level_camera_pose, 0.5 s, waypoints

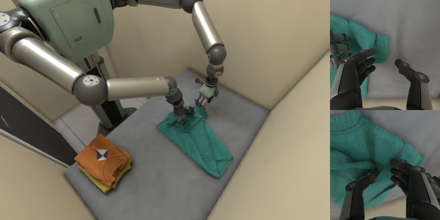R 109 754 475, 37 93 4, 55 -25 79, 26, tips 0 -22 145, 23 20 147, 0 21 146, -23 20 147. L 218 719 543, -1 100 -6, 80 4 60, 46, tips 0 33 145, 23 -30 146, 0 -31 147, -23 -30 147. Base. Camera 785, -1 82 57, 100 2 0
R527688369537593504555475579026t500500500i500500500m500500500r500500500 L554680386499600494580504560046t500500500i500500500m500500500r500500500 B500500500

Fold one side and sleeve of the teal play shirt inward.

R529681366534594501556478580036t500495500i500505500m500505500r500505500 Lt500501500
